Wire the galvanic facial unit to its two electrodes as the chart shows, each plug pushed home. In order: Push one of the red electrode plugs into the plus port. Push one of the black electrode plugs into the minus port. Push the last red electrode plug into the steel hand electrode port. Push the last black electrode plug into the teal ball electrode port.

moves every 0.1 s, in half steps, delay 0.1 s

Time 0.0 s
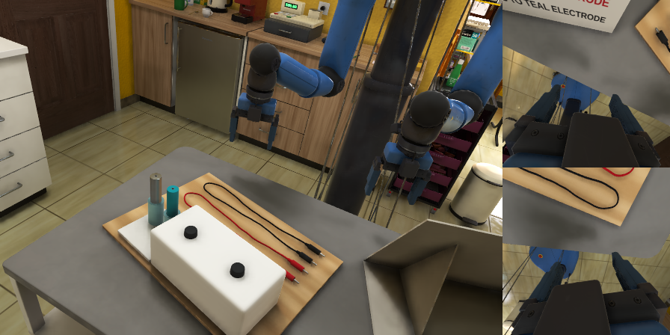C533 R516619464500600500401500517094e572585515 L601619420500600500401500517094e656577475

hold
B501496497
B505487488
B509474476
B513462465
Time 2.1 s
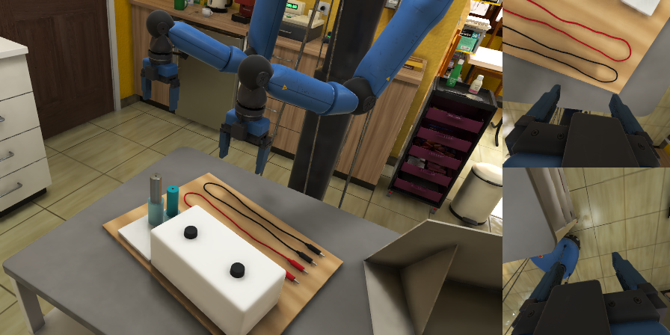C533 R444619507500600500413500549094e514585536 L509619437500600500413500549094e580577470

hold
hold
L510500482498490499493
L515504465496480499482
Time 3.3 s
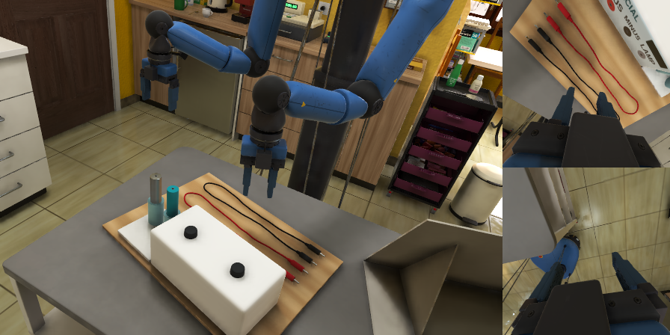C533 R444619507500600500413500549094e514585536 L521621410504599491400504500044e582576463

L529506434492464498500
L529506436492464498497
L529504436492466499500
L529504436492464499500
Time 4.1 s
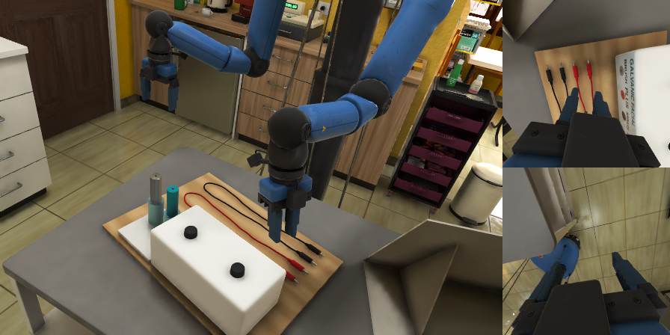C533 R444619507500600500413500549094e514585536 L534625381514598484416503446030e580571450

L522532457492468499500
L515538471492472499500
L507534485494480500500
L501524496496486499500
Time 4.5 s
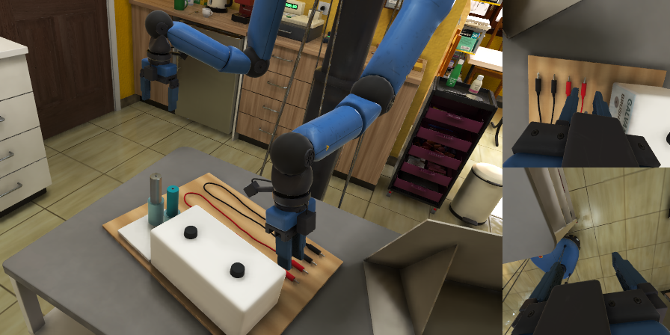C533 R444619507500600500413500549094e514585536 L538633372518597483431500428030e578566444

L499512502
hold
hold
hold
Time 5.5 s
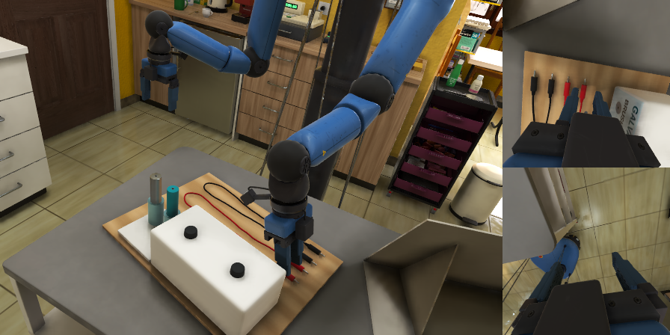C533 R444619507500600500413500549094e514585536 L538636373520596483434500425030e577565443

L501528504
L499524502500500500500
L499514502
L500506500
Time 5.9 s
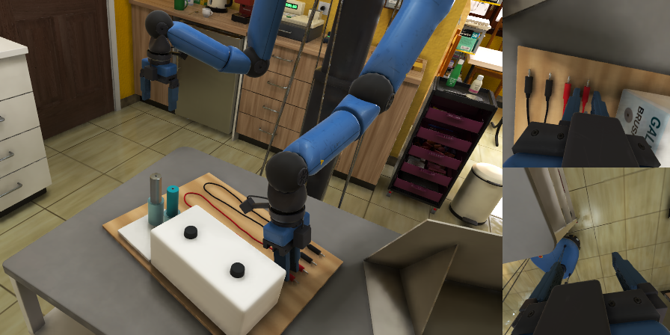C533 R444619507500600500413500549094e514585536 L538642374519597483435500424024e577565442

hold
hold
L500498500500500500476
hold
hold
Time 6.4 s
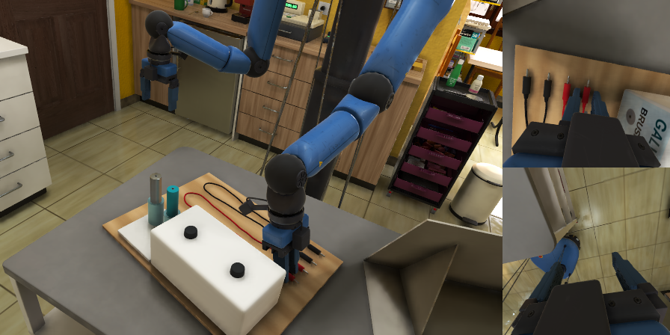C533 R444619507500600500413500549094e514585536 L538643374519597483435500424024e577565442

hold
hold
hold
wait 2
R516502484496498501492 L500492500500502500500
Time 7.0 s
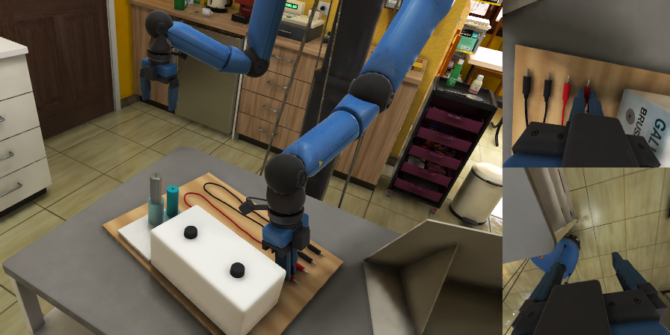C533 R444619507500600500413500549094e514585536 L538643374519597483435500424010e577565442

R533506468491496503479 L500484500500506500500
R546508454487494507500 L502482501500516500500
R555508444485494508465 L502482501500530500500
R559510439483494507500 L498482499500536500500
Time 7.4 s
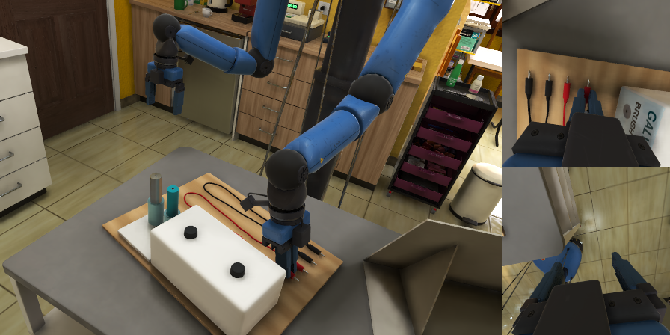C533 R450620501498600494412501547086e520585539 L538640374518597482430500428010e578566444

R559512439482494505475 L498482499500536500500
R559512439482492505500 L496482501500536500500
R559510439481492507486 L492484504500536500500
R559510439481494507500 L490484505500536500500
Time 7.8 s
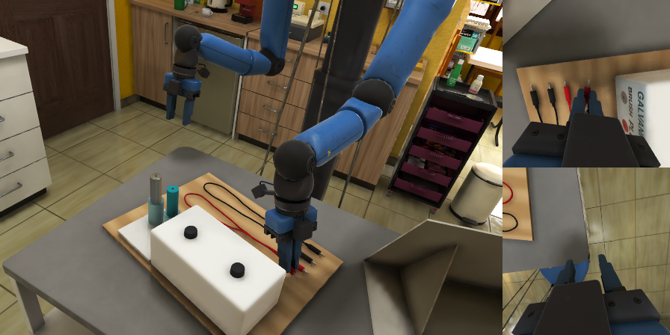C533 R463623487494598482409502542046e529584545 L538636374513597478413500450010e581570447

R559510439481494507487 L489484507500536500500
R559510439483492507500 L487488508500536500500
R559510439483492507488 L486492510500536500500
R560510437481492507500 L484494510500536500500
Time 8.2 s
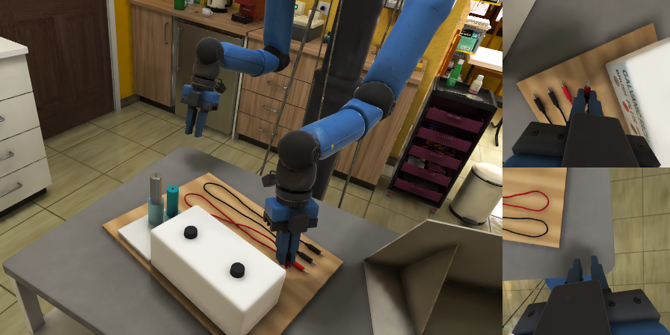C533 R477625474490595469407502537019e532583553 L535633375506597475403500476010e584572450

R560510437482492505495 L484494510500536500500
R559510439482492505500 L484498512500536500500
R559508439481494507500 L484500512500536500500
R561508440481494507500 L484500512502536501500
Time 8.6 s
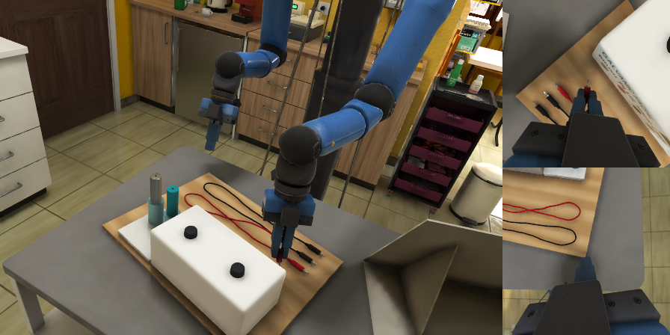C533 R490627460487589457405502532000e529582559 L531632377499597474400500504010e585574453

R562508438482492505500 L482500511502536501500
R560510437484492505500 L482502509500536500500
R560510437484492505500 L481502509500536500500
R557516438486494504500 L481502507500536500500
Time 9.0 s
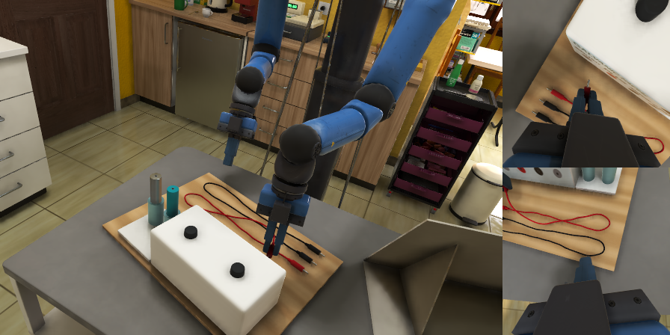C533 R503630447485582445404501527000e523583558 L528633380492597476405500531010e586574453

R552524441491496503500 L480502502500534500500
R539534449 L484502497500532500500
R524540457 L487502494500530500500
R511536472 L492502493500522500500
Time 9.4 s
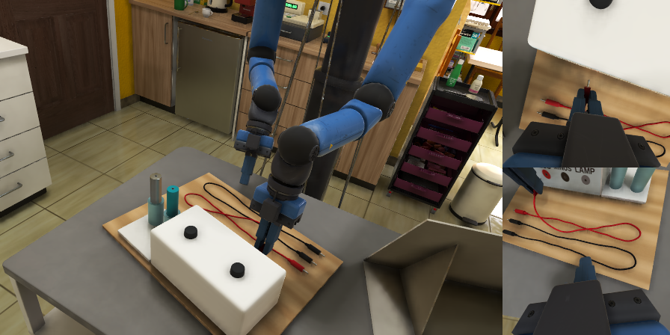C533 R514635435485578439403500524000e520584550 L524633380486597479417500555010e585573452

R502526486 L495502496499514502500
R499520497 L498500499
R499514502
R502510507
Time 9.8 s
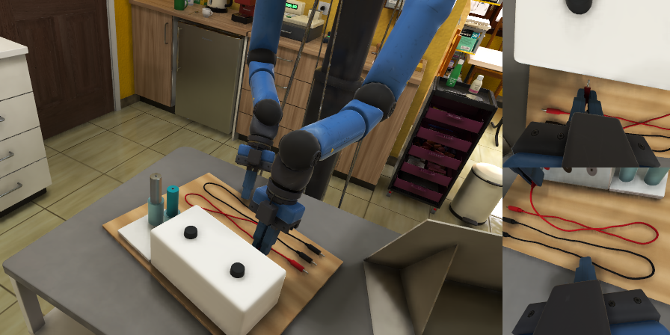C533 R515642430485578439403500524000e520585545 L522634379483597481424500565010e584573451

R501512509
hold
hold
hold
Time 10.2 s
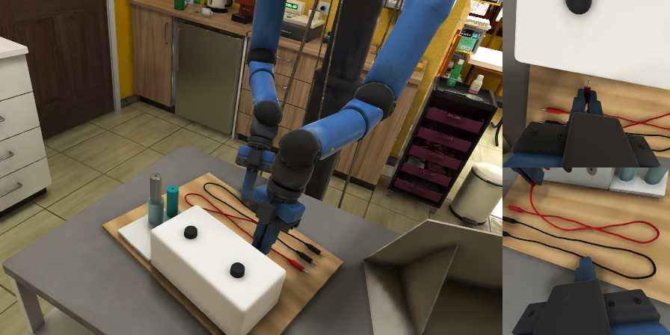C533 R515642431485577438403500524000e520585546 L522634379483597480424500565010e584573451

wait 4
L498498499
hold
hold
hold
L495500494501502498500
L491500489
R502514507 L489498488
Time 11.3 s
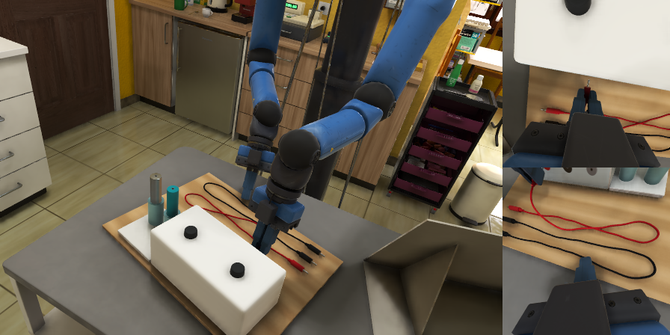C533 R515642431485577438403500524000e520585546 L522634379483597481424500565010e584572450

L491500489
L490500486
L486498485
L485498483
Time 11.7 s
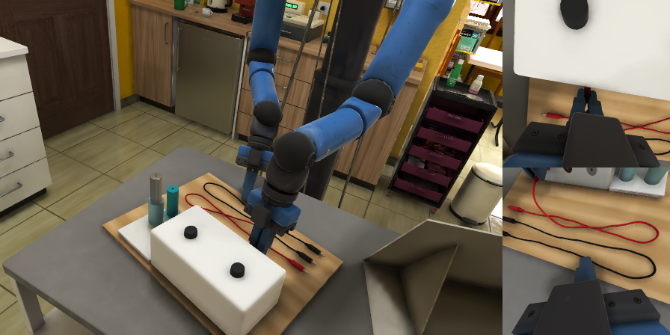C533 R515642431485577438403500524000e520585546 L520634376484597481424500565010e581570448

L483498482
L485500483
hold
L495500494
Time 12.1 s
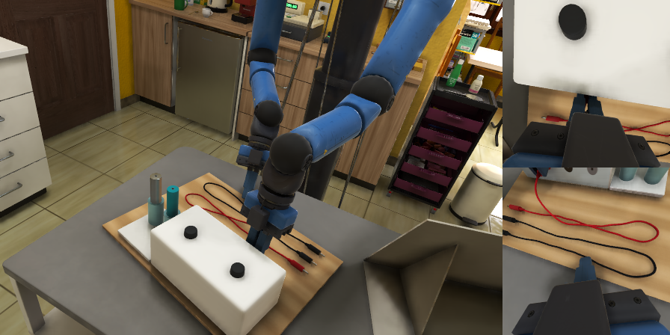C533 R516642431485577438403500524000e520585546 L518634375485597482424500565010e579567445

L499498502
L501498503
hold
hold
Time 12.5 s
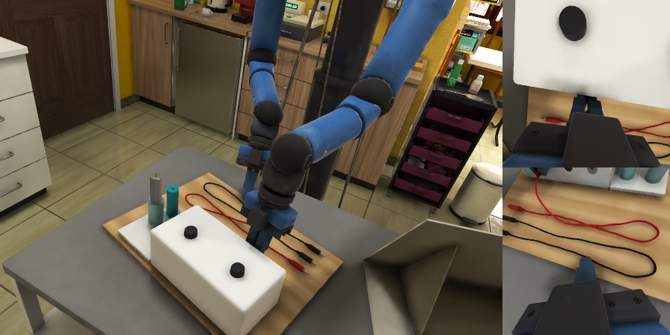C533 R516642431485577438403500524000e520585547 L518634375484597481424500565010e580568446

L499498502500500500520
hold
hold
hold
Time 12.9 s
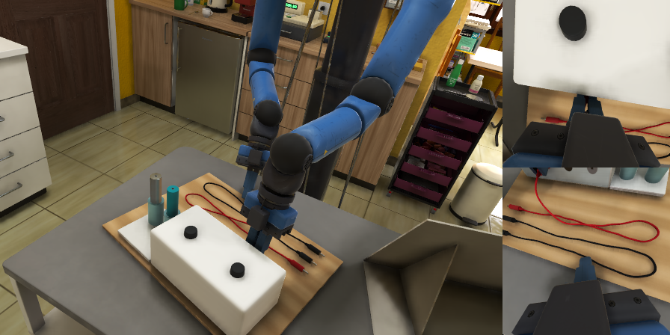C533 R516642431485577438403500524000e520585546 L518634375484597481424500565010e580568446

hold
hold
hold
hold
L502494501
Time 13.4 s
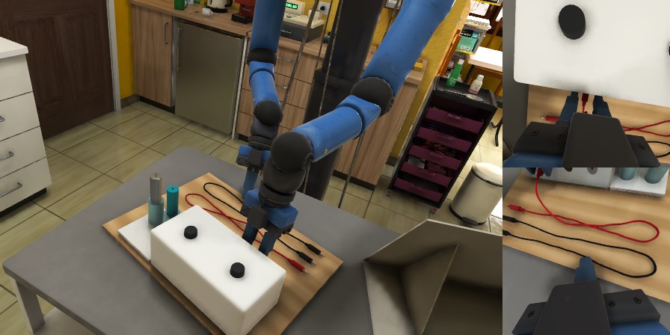C533 R516642431485577438403500524000e520585546 L518633375484597481424500565030e580568446

L503482503
L507476504500490500500
L511474506500476500500
L517476507500466500500
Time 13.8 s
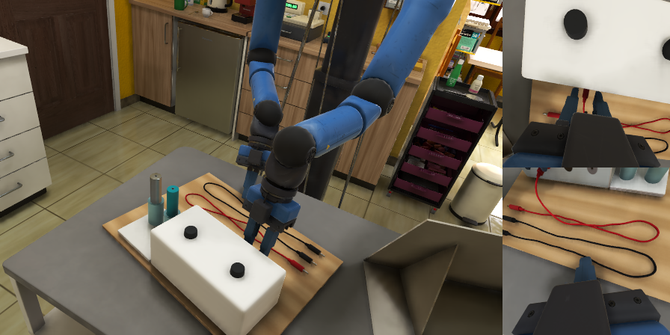C533 R516642431485577438403500524000e520585546 L519630376484597480422500563030e581570448

L523482507500464500500
L527488508500464500500
L527490508500464500500
L529496509500464500500
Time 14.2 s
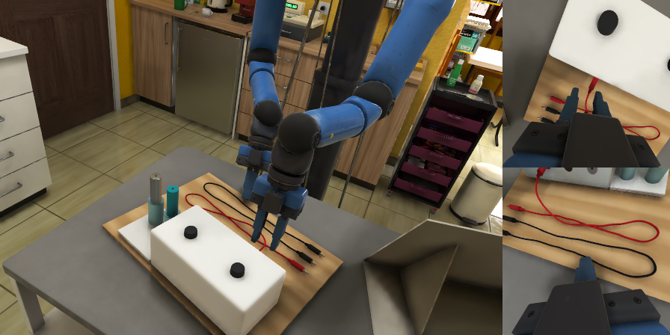C533 R516642431485577438403500524000e520585546 L524625378490597476408500540030e583572451

L531498508502464501500
L531500508503464499500
L531500508501464498500
L531502510500464500500
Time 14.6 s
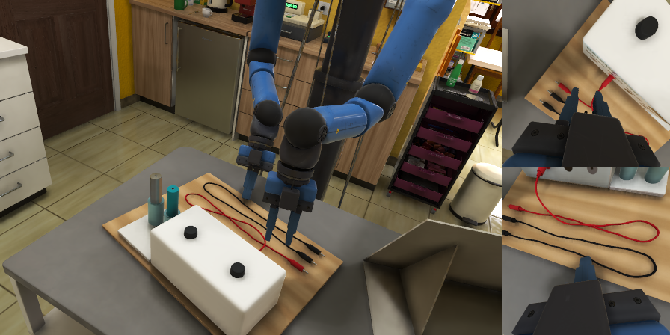C533 R516642431485577438403500524000e520585546 L531624380496597475401500513030e586574454

L531502510500464500500
L531500508501462498500
L532502510500462500500
L532504510500464500500
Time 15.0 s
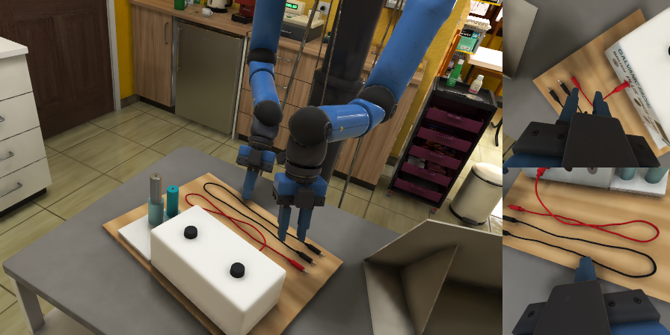C533 R516642431485577438403500524000e520585546 L538624382504597475401500485030e588576456

L531508510500464500500
L529512509501464498500
L525516508501464498500
L521522507500464500500
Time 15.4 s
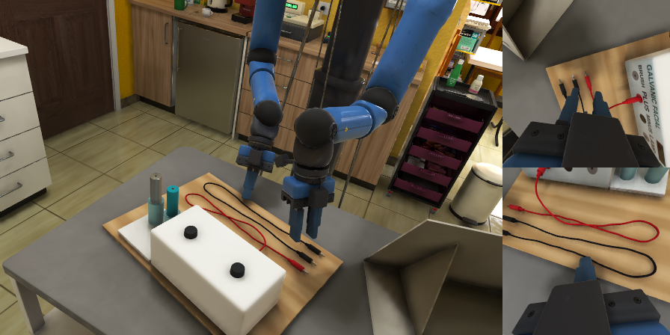C533 R516642431485577438403500524000e520585546 L545626385511597477409500458030e591578458

L515526505500464500500
L510528503500466500500
L504526501500468500500
L500522500500474500500
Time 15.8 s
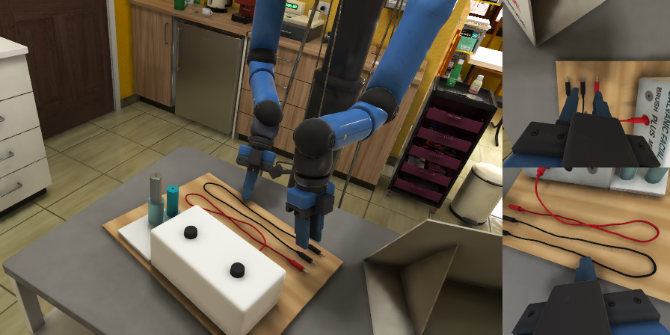C533 R516642431485577438403500524000e520585546 L549631386516597481424500435030e591578458

L500516500500482500500
L500510500500490500500
hold
hold
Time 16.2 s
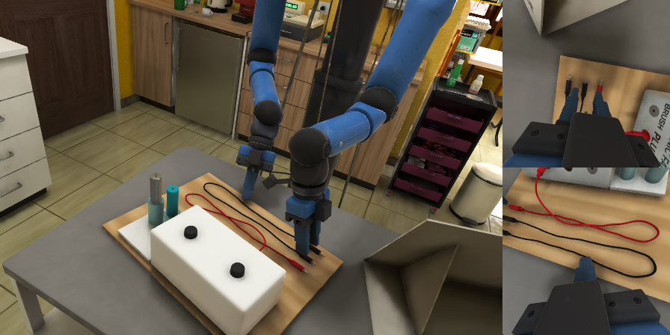C533 R516642431485577438403500524000e520585546 L549635386519597483435500424030e590577457

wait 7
L499502497
hold
hold
hold
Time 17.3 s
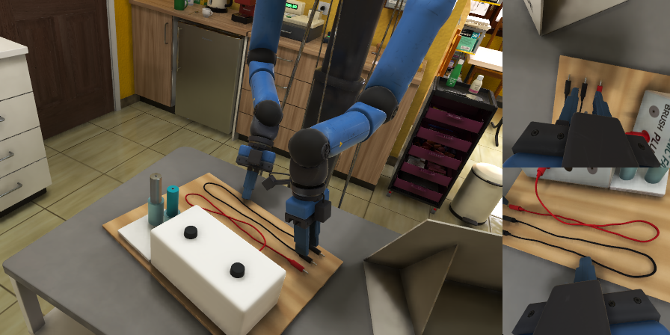C533 R516642431485577438403500524000e520585546 L549635386519597483435500424030e589577457

L502512501500500500494
L503524503
L501532503
L499532502
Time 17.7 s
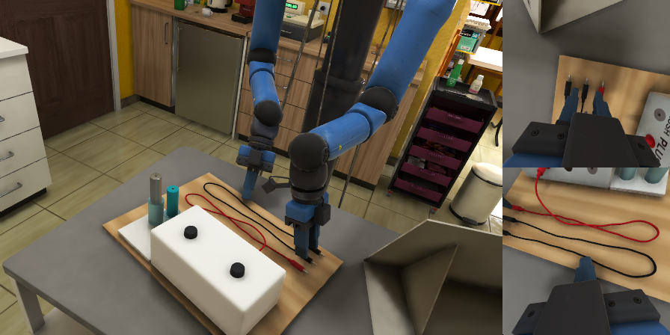C533 R516642431485577438403500524000e520585546 L549638387519597483435500424025e590577457

L500524500
L500514500
L501508498
hold
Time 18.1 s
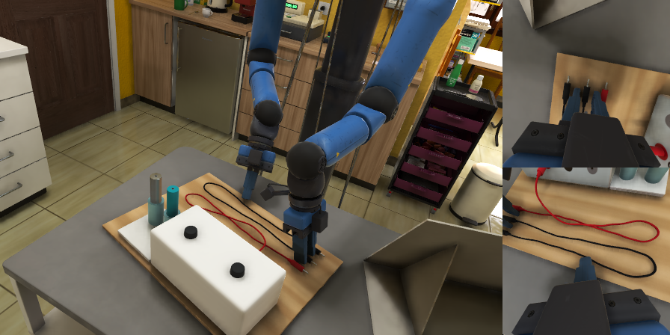C533 R516642431485577438403500524000e520585546 L549643387519597483435500424024e590577457

L498500499
L498500499500500500476
hold
hold
hold
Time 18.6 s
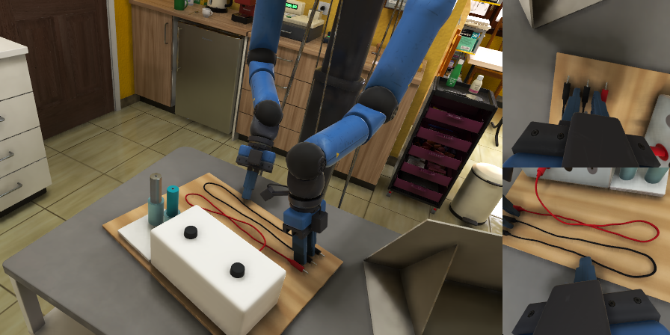C533 R516642431485577438403500524000e520585546 L549643387519597483435500424024e590577457

hold
hold
hold
hold
L501486498
